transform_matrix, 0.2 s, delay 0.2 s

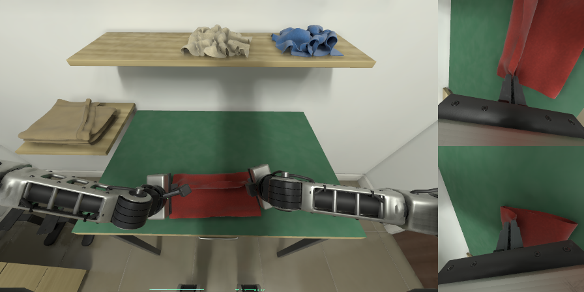R 376 -110 856, 56 12 -82, -77 -28 -57, 2. L 352 148 857, 59 -11 -80, -80 -5 -59, 3. Base. Head 0 50. Camera 117 0 1350, 64 0 -77, 0 -100 0
right matrix: 0.304 -0.774 0.556 0.376 -0.951 -0.284 0.124 -0.110 0.062 -0.566 -0.822 0.856; gripper: 0.002
left matrix: -0.029 -0.803 0.595 0.352 -0.993 -0.045 -0.109 0.148 0.114 -0.594 -0.796 0.857; gripper: 0.003
base: 0.000 0.000 0.000
head: 0.002 0.872

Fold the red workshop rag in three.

right matrix: 0.318 -0.739 0.594 0.353 -0.945 -0.301 0.130 -0.111 0.083 -0.602 -0.794 0.835; gripper: 0.001
left matrix: -0.035 -0.771 0.636 0.327 -0.993 -0.045 -0.109 0.147 0.113 -0.635 -0.764 0.832; gripper: 0.002
